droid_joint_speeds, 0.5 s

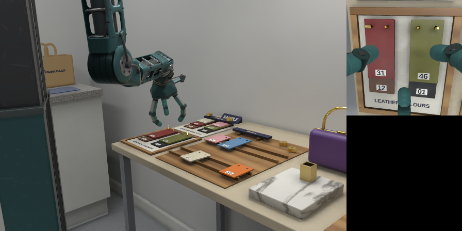R joints -49 -4 96 31 -45 130, 311 325 887, 18 21 -96, -10 -97 -24, 70, tips 0 -43 152, 38 22 153, -37 21 152. Torso joints 825. Base. Camera 4 -830 1193, 26 93 -24, 96 -28 -4

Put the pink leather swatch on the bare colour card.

[0.73, -0.07, -0.11, 0.82, -0.08, -1.32, 0.53, 0.000, 0.000, 0.000, 0.000, 0.000, 0.000, 0.000, 0.000, 0.000, 0.000, 0.000, 0.000, 0.000]
